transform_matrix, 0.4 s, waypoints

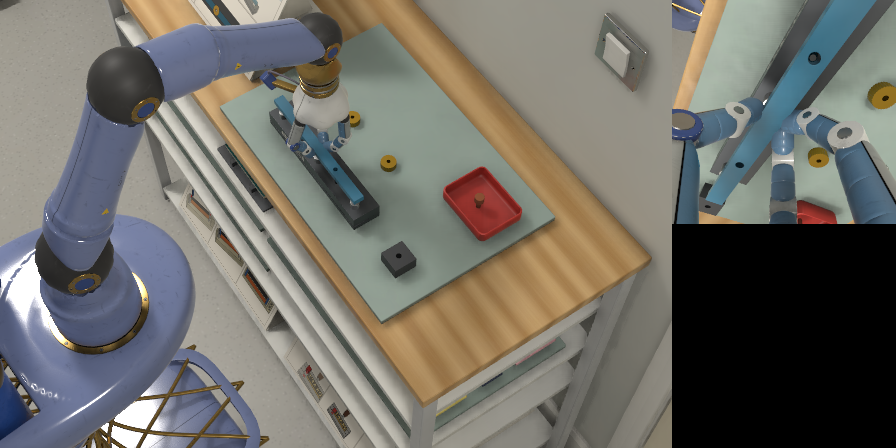R 494 -25 938, -1 -1 -100, 100 -7 0, 9, tips 0 -26 146, 4 2 145, -6 2 146. Base. Camera -114 -894 2412, 31 42 -85, 79 -62 -3
matrix: 0.065 0.998 -0.005 0.494 0.998 -0.065 -0.011 -0.025 -0.011 -0.004 -1.000 0.938; gripper: 0.009; thumb: 0.000 -0.026 0.146; index: 0.004 0.002 0.145; middle: -0.006 0.002 0.146
base: 0.000 0.000 0.000

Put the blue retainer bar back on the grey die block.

matrix: 0.069 0.998 -0.002 0.494 0.998 -0.069 -0.012 -0.025 -0.012 -0.001 -1.000 0.928; gripper: 0.019; thumb: 0.000 -0.004 0.135; index: -0.022 -0.013 0.122; middle: 0.020 -0.011 0.124
